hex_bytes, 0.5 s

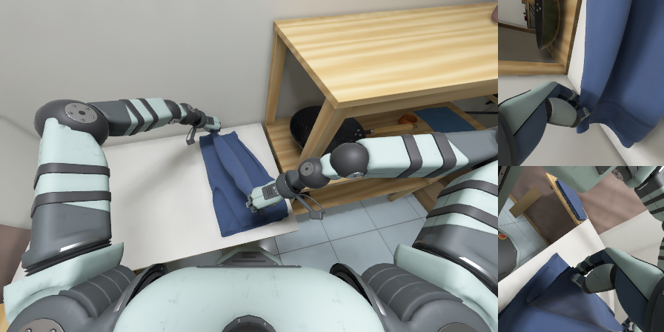R 31 482 162, -13 99 7, -97 -11 -24, 0, tips 14 37 102, 18 50 106, 5 50 105, -11 44 103. L -165 548 536, -24 87 42, -95 -13 -28, 0, tips 15 -37 103, 17 -51 106, 3 -48 105, -11 -42 102. Base. Head 0 57. Camera 626, 0 84 54, 100 0 0

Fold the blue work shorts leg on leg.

7BDBC359889D9D3832FFF8008008008008008008008008008008008007709CB7208D87AE810FFF800800800800800800800800800800800800800800800800800
